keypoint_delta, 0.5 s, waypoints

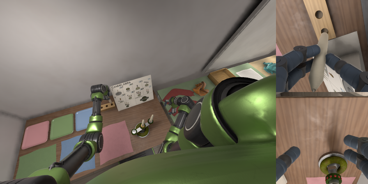R 264 841 345, -19 98 -8, 42 0 -91, 63, tips 0 -41 145, 12 39 147, -12 40 147. L -281 827 457, 0 100 -3, 8 3 100, 6, tips 0 12 144, 12 -11 146, -12 -12 146. Base. Head -20 58. Camera 1039, 0 85 53, 100 0 0

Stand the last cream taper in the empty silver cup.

R500500500498500504502500495t500500500i500501500m500501500 L540398381505501490487501510t500490496i500510496m500510496 B500500500 E499500
